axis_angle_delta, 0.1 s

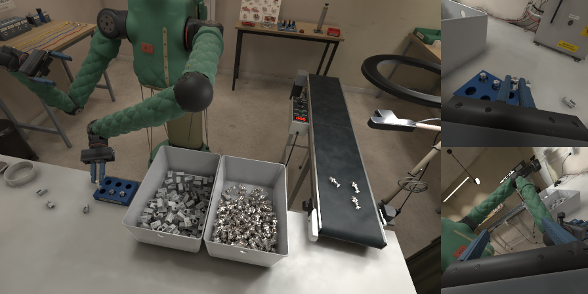R 527 -213 391, -1 100 -7, 92 -2 -39, 110. L 762 -8 95, 83 37 -40, 40 -92 -2, 17. Base. Camera 1195 532 822, -70 -13 -70, -22 97 5

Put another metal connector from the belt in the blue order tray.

right rotation: -0.69 -0.72 -0.06 0.1
left position: 0.0 0.0 -0.2; rotation: -0.65 0.75 -0.12 0.1; gripper: 0.0
base: 0.0 0.0 0.0
